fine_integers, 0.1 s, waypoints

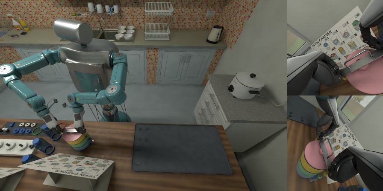R 480 -83 208, 0 -1 -100, 66 75 -1, 19, tips 14 30 123, 21 64 125, 4 65 125. L 449 70 210, 0 0 -100, -91 -41 0, 19, tips 16 -31 124, 21 -66 126, 4 -64 125. Base. Camera 773 548 991, -66 -13 -74, -19 98 0
47965,-8286,20809,11127,29357,-110,1926,1420,3042,12350,2110,6444,12508,414,6492,12488,44895,7049,20968,26366,-17080,-26,1913,1584,-3061,12399,2096,-6567,12552,419,-6381,12519,0,0,0

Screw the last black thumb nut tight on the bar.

47890,-8216,20820,16447,26775,-122,521,1645,4211,12036,2044,5516,12278,433,5973,12371,44745,7038,20966,22755,-21619,-59,413,1627,-4340,12035,2094,-5433,12235,430,-5775,12304,-14,-39,-6
